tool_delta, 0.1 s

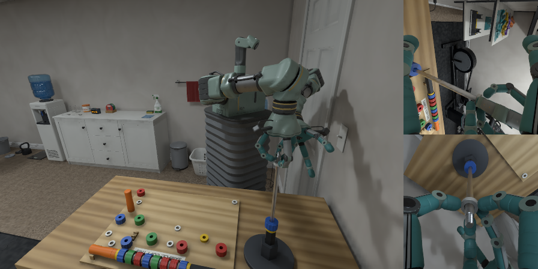R 211 291 523, 0 100 0, 0 0 100, 26, tips 0 -23 133, 18 9 132, -18 9 132. L 296 299 534, -9 51 -86, 45 -75 -49, 142, tips 0 82 147, 71 -41 147, -71 -41 147. Base. Camera 671, -1 35 94, 100 4 0

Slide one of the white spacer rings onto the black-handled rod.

R500500502500500500511t500495500i506504500m495504500 L501500500500500500500m500500500 B500500500
